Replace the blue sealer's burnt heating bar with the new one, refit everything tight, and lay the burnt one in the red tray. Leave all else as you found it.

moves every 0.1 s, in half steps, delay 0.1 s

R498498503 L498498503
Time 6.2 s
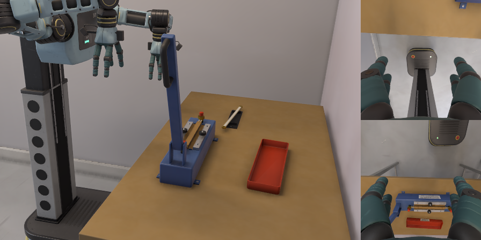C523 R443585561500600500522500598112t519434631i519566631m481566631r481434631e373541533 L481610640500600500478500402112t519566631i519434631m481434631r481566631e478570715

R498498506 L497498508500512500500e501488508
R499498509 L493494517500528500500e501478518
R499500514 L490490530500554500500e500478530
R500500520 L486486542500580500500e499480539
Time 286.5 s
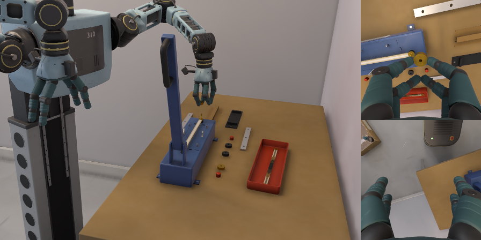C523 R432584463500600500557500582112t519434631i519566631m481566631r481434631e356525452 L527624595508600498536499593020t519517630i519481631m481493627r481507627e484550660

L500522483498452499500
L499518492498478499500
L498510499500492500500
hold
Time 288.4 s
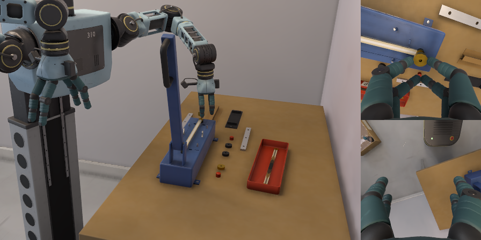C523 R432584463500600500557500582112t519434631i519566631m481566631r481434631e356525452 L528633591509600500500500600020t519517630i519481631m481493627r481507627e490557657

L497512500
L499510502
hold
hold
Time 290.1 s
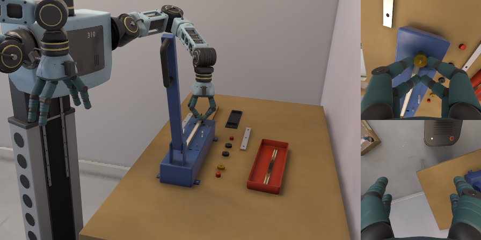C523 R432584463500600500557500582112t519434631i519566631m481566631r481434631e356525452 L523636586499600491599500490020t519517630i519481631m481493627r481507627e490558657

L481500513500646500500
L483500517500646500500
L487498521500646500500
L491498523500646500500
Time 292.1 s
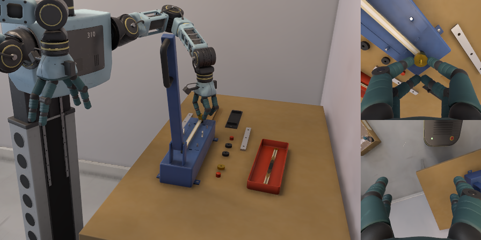C523 R432584463500600500557500582112t519434631i519566631m481566631r481434631e356525452 L527636593508600505450500587019t519517630i519482630m481493627r481507627e491557656

Li500510498m500499501r500501501
Lt500495499i500506499m500495502r500505502
Lt500496499i500505499m500494502r500506502
hold
hold
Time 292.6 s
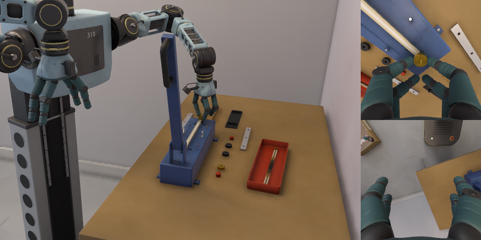C523 R432584463500600500557500582112t519434631i519566631m481566631r481434631e356525452 L527635593508600504451500587020t519517631i519481631m481489629r481511629e491557656

hold
L497496500t500498499i500503499e500506500
L497494500500492500500t500499500i500499500m500501500r500499500e500506500
L492492504500452500500t500502500i500498500m500499500r500501500e500510503
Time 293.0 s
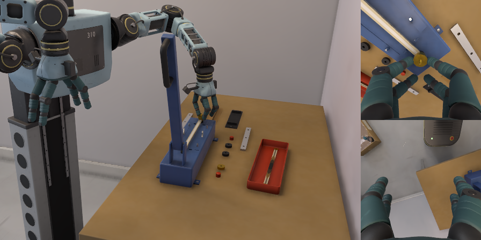C523 R432584463500600500557500582112t519434631i519566631m481566631r481434631e356526452 L527635593508600505450500587021t519518631i519480631m481487629r481513629e491557656

L489494509500408500500t500504500i500496500m500496500r500504500e499506502
L485496511500376500500t500504500i500496500m500495500r500505500
L480500510500366500500m500495500r500505500
L480500507500362500500t500502500i500499500m500494501r500506501
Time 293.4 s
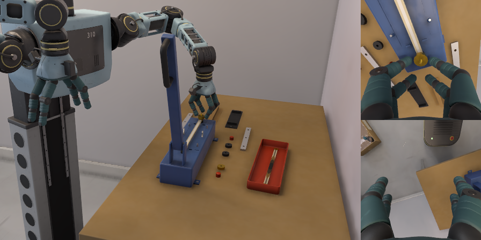C523 R432584463500600500557500582112t519434631i519566631m481566631r481434631e356526452 L525635595504600508413500549029t519522631i519476631m481484629r481517629e490558657

L478500503500362500500m500495501r500505501
L478498499500360500500m500495501r500504501
L479498495500360500500m500497501r500503501
L481498491500362500500m500498501
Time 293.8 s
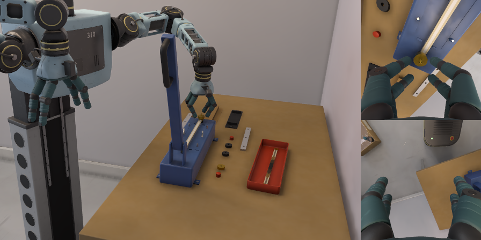C523 R432584463500600500557500582112t519434631i519566631m481566631r481434631e356526452 L521635595497600508406500467031t519523631i519476631m481478630r481522630e491558656

L484498488500362500500
L486500485500362500500
L489500482500360500500
L493500480500360500500
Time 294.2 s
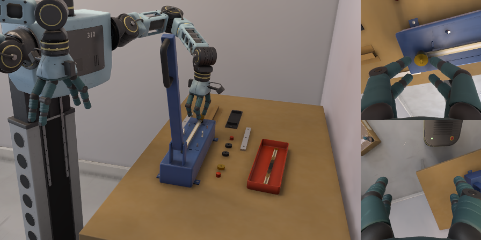C523 R432584463500600500557500582112t519434631i519566631m481566631r481434631e356526452 L519635593492600503462500408031t519523631i519476631m481476631r481523631e491558657

L497498480500362500500
L504498481500362500500
L507498483500362500500
L512500484498362499500
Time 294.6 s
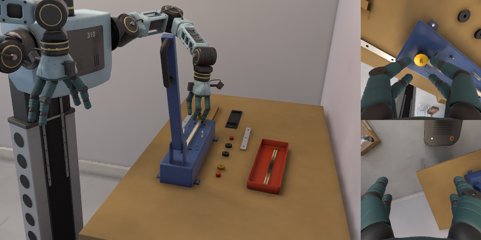C523 R432584463500600500557500582112t519434631i519566631m481566631r481434631e356526452 L519635589492600496544500410031t519523631i519476631m481476631r481523631e490558657

L512500487498362499500
L514498491500360500500
L516498495500360500500
L518498499500360500500
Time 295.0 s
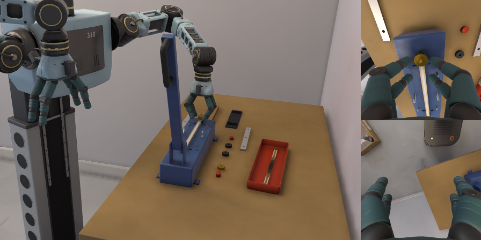C523 R432584463500600500557500582112t519434631i519566631m481566631r481434631e356526452 L522635587498600492596500473031t519523631i519476631m481476631r481523631e490557657

L518500503498362499500
L517498507498362499500
L516498512500362500500
L512498514500362500500
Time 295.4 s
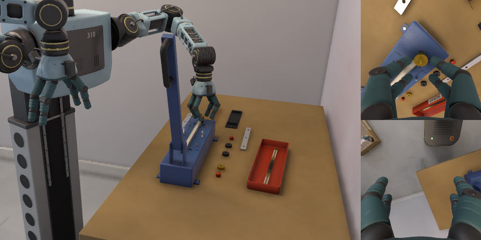C523 R432584463500600500557500582112t519434631i519566631m481566631r481434631e356526452 L525635587505600493584500554031t519523631i519476631m481476631r481523631e490557657

L510500517500362500500
L506502519498360499500
L503504520500368500500
L499502514500408500500
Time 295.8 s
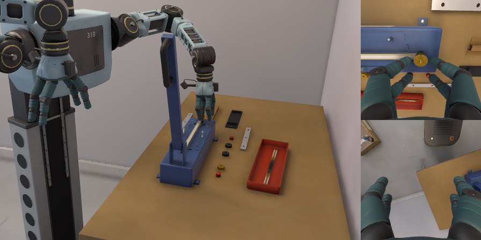C523 R432584463500600500557500582112t519434631i519566631m481566631r481434631e356526452 L527635590509600499516500599031t519523631i519476631m481476631r481523631e490557657

L498500506500452500500
hold
L497500500
hold
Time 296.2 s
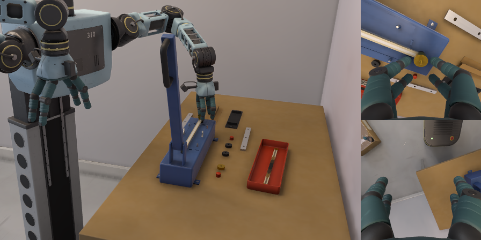C523 R432584463500600500557500582112t519434631i519566631m481566631r481434631e356526452 L527635591509600502485500599031t519523631i519476631m481476631r481523631e491558656

Lt500496500i500506499m500505500r500495500
L499500502
Lt500496500i500506500m500505500r500495500
Lt500496500i500505500m500505500r500495500
L499500502i500505499m500505499r500495499
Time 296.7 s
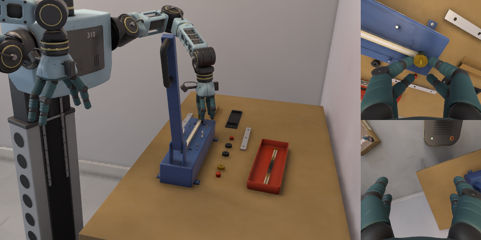C523 R432584463500600500557500582112t519434631i519566631m481566631r481434631e356526452 L527635592509600502485500599022t519519631i519481631m481481631r481518631e491558656

Lt500487495i500521491m500521491r500480491
L500500500500508500500t500477489i500535480m500533481r500468481
L498500493500548500500m500528483
L498498486500592500500t500480491i500532483m500519489r500481489
